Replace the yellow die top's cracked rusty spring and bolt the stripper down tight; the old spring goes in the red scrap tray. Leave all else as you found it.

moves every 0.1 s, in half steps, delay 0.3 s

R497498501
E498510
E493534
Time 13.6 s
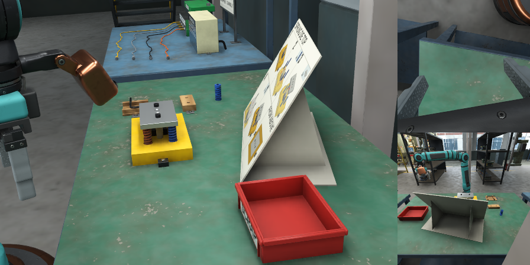C522 R429572394500600500449500586110

E485568
E478602
E474623
E473628
E476613
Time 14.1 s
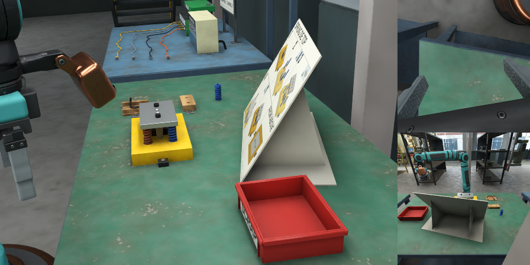C522 R429572394500600500449500586110

E482582
hold
hold
hold
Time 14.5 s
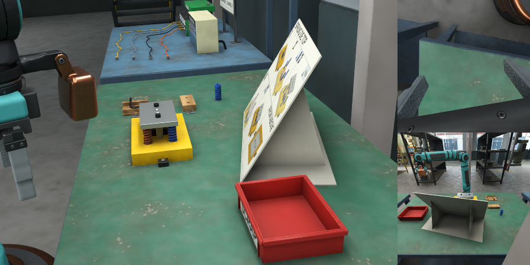C522 R429572394500600500449500586110

hold
hold
hold
hold
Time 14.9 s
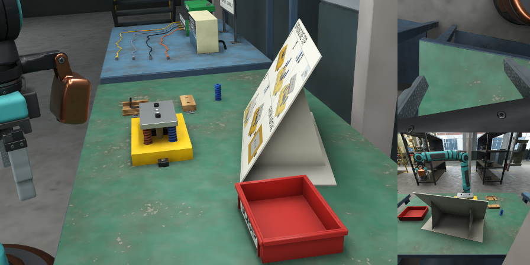C522 R429572394500600500449500586110

R509500536500514500460
R521502571500530500460
R532502606500542500460
R537502617500546500460
R538504619501546498464
R538506621501546498500
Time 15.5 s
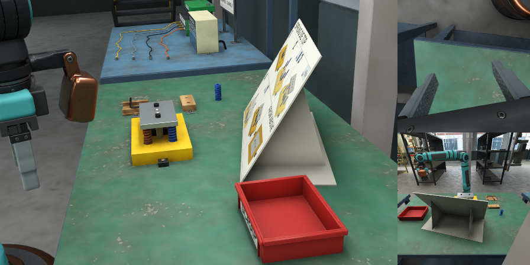C522 R432572403499600500461500592060

R539506621501546498500
R538506622500546498500
R540504621500544498500
R538506621502544498500
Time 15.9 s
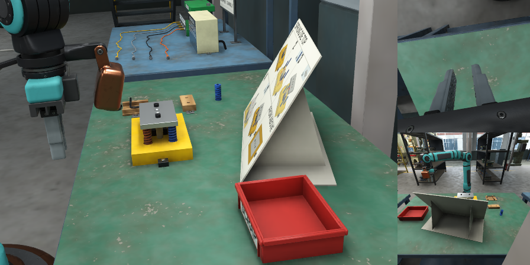C522 R438573423500600500486500599024

R537504622502546500500
R539506622502546500500
R539504622502546500500
R538504623502546498500
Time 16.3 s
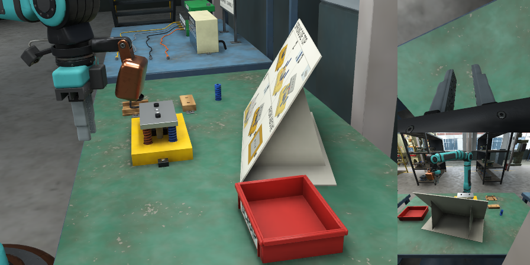C522 R445575443500600500512500599024

R539504622501546498500
R539504622501546497500
R540506622502546499500
R540506621502546499500
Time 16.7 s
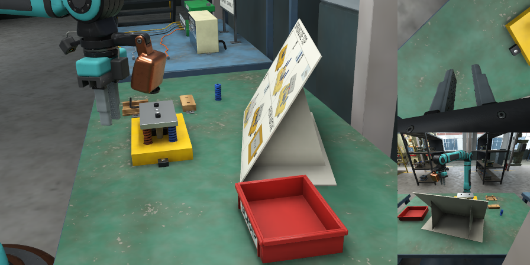C522 R452576463500600500538500592024

R538506621502546499500
R538508621500546500500
R539512622500546500500
R538520618501544499500
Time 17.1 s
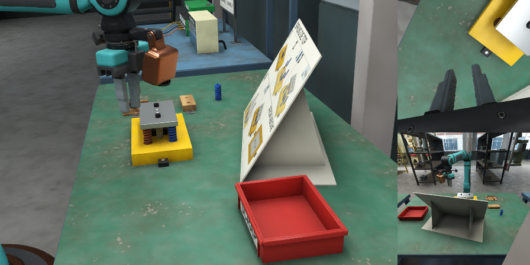C522 R459577483500600500561500579024

R533532600503544500500
R524540576503542500500
R513534545503532500500
R504518522
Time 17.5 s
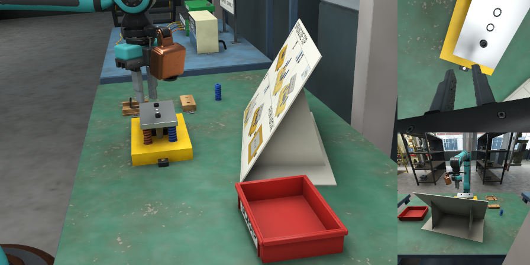C522 R466580502500600499580500561024

hold
R499498502
R500498500500500500500
hold
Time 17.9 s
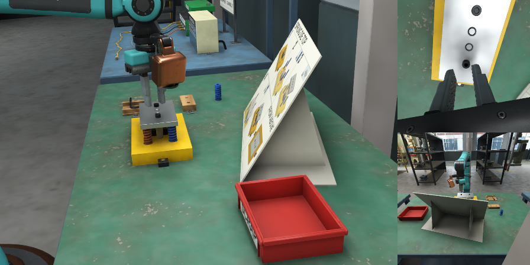C522 R467585508500600500587500549024

R500506500500506500500
R502522501500516500500
R502536501500528500500
R502542501500534500500
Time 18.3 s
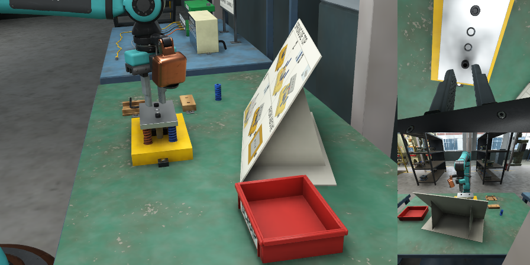C522 R468585508500600500588500548024

R499536502500530500500
hold
hold
hold
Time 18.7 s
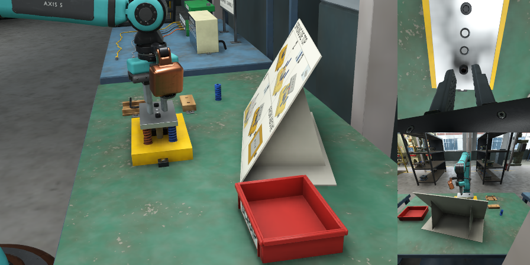C522 R468592508500600500594500533024

R498498499
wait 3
R497496501
R496494501
hold
R496496501
hold
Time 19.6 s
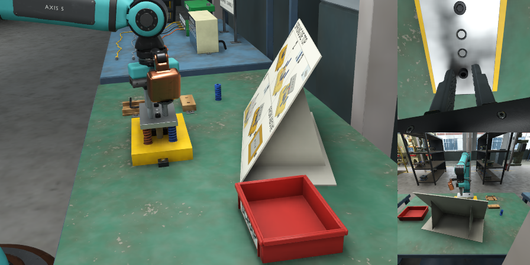C522 R468593508500600500595500530024

hold
R497498501500502500476
hold
hold
hold
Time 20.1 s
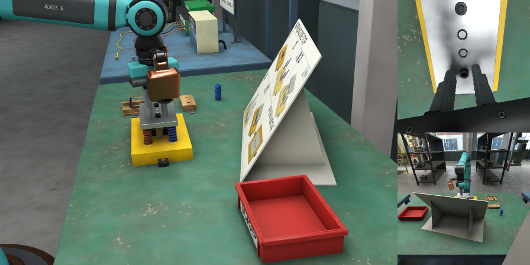C522 R468592508500600500595500530024

R498498499500476500500
R498498499500436500500
R497498501500398500500
R497498501499376497500
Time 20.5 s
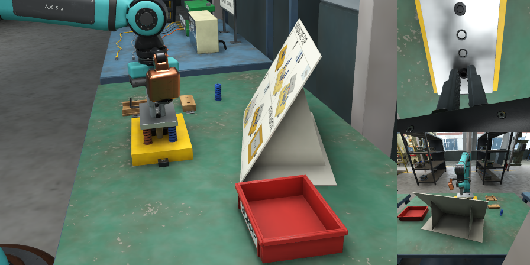C522 R468592508500600500595500531012

R497498501499370497500
R497498500501368499500
R496498501500368500500
R496498502500370500500
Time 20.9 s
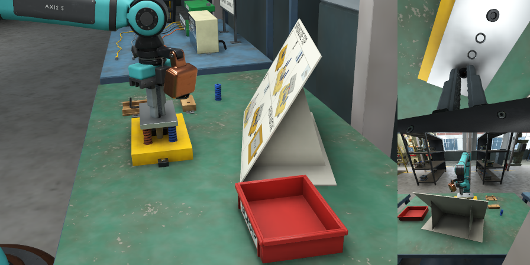C522 R468592508500600500558500582011

R496498501500370500500
R496496500500368500500
R496496499500368500500
R496496501500368500500
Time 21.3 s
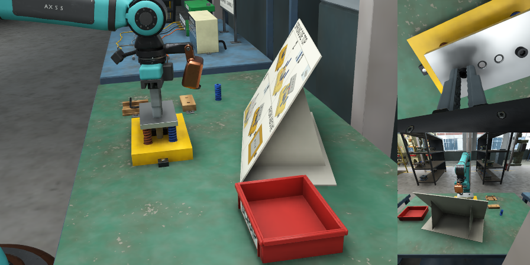C522 R468592508500600500486500599011

R497496501500368500500
R497498500499368502500
R497498500498368501500
R496498500498368501500
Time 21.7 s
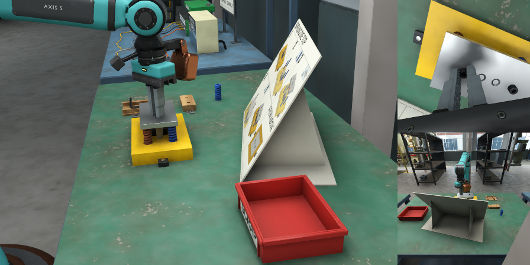C522 R468592508501600500421501562011

R496498501501368502500
R496496500500370502500
R496496500500370502500
R498496501500368500500
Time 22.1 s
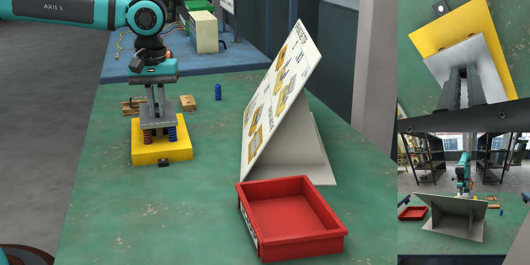C522 R468592508501600500400501490011

R497496501500368500500
R497498500500368500500
R497498500500392500500
R497498499500432500500
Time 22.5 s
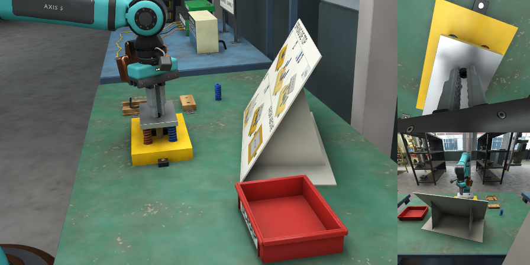C522 R468592508500600500435500424011

hold
R496498501498492501500
hold
hold
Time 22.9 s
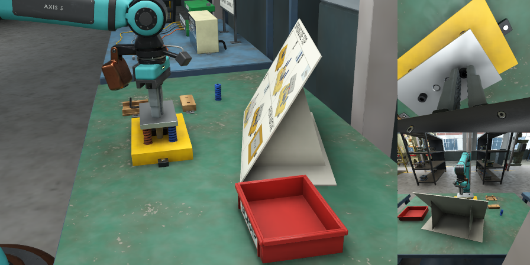C522 R468592508500600501477501403011

R496498501500546500510
R498498500500592500508
R498498501500632500500
R498498501500642500500
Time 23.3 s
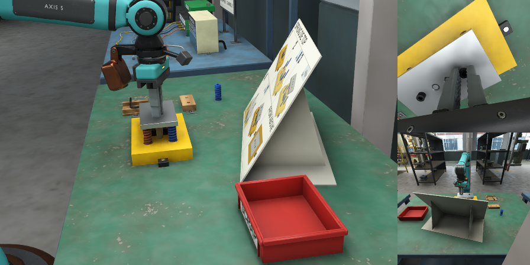C522 R468592508500600500474500403021

R497498500500644500500
R497496500501644499500
R497496501501644498500
R497498501501644498500
